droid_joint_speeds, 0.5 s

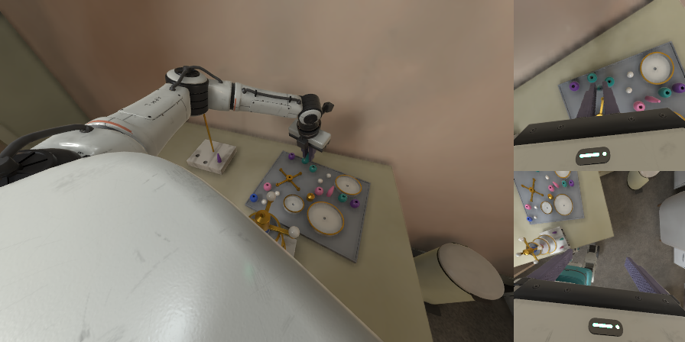R joints 157 38 -115 101 -37 102 -123, 325 -182 473, 0 0 -100, 0 -100 0, 128. L joints 83 42 -97 83 69 -62 49, 624 258 89, 38 1 -92, 3 -100 0, 16. Torso joints 357. Base. Head 45 49. Camera 126 55 563, 47 46 -75, 70 -71 0

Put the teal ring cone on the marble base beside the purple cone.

[0.00, 0.00, 0.00, 0.00, 0.00, 0.00, 0.00, 0.00, 0.03, 0.71, 0.04, 0.67, -0.09, -0.10, 0.13, 1.00, 0.000, 0.000, 0.000, 0.000, 0.00, 0.00]
